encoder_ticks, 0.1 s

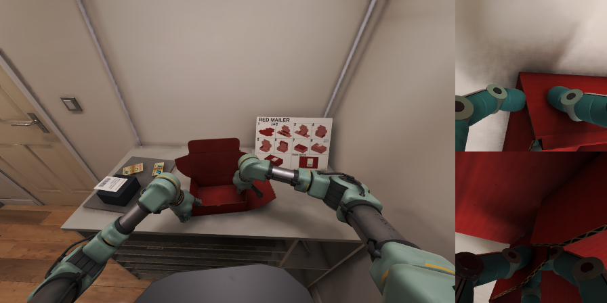R joints 65 28 -79 96 76 -95 -2, 581 -108 48, 39 5 -92, -13 99 0, 0, tips 0 -8 144, 3 5 145, -6 3 145. L joints 37 27 -44 115 87 -126 -37, 476 115 44, 26 -18 -95, 73 68 7, 20, tips 0 25 143, 14 -5 142, -13 -6 141. Torso joints 435. Base. Camera 108 -6 634, 79 -7 -61, -9 -100 0
2783,2367,1154,3142,2913,972,2029,0,0,-8,144,3,5,145,-6,3,145,2473,2352,1545,3356,3035,619,1626,20,0,25,143,14,-5,142,-13,-6,141,435,0,0,2048

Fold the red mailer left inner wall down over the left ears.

2769,2362,1149,3121,2908,988,2011,33,0,16,128,-25,-14,118,24,-14,117,2446,2358,1582,3361,3018,668,1574,5,0,1,130,-9,18,119,13,0,123,434,0,0,2048
